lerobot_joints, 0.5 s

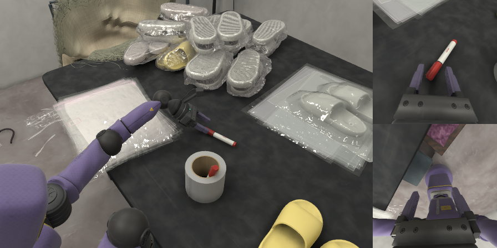R joints 142 6 -78 67 -64 115 -110, 394 15 135, 0 0 -100, 0 -100 0, 68. L joints 105 75 -53 38 -81 66 -44, 478 555 39, 82 1 -57, 2 -100 0, 44. Torso joints 50. Camera 518 -190 744, -11 72 -69, 99 13 -1
{"right_j1.pos": 142.2, "right_j2.pos": 6.3, "right_j3.pos": -77.7, "right_j4.pos": 67.2, "right_j5.pos": -63.7, "right_j6.pos": 115.3, "right_j7.pos": -109.6, "right_grip.pos": 100, "left_j1.pos": 104.9, "left_j2.pos": 75.1, "left_j3.pos": -52.6, "left_j4.pos": 37.5, "left_j5.pos": -80.8, "left_j6.pos": 65.7, "left_j7.pos": -43.7, "left_grip.pos": 64, "t1.pos": 50.4}

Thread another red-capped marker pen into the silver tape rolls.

{"right_j1.pos": 142.2, "right_j2.pos": 6.3, "right_j3.pos": -77.7, "right_j4.pos": 67.2, "right_j5.pos": -63.7, "right_j6.pos": 115.3, "right_j7.pos": -109.6, "right_grip.pos": 100, "left_j1.pos": 100.4, "left_j2.pos": 73.7, "left_j3.pos": -51.8, "left_j4.pos": 34.8, "left_j5.pos": -77.1, "left_j6.pos": 62.9, "left_j7.pos": -47.5, "left_grip.pos": 64, "t1.pos": 50.4}
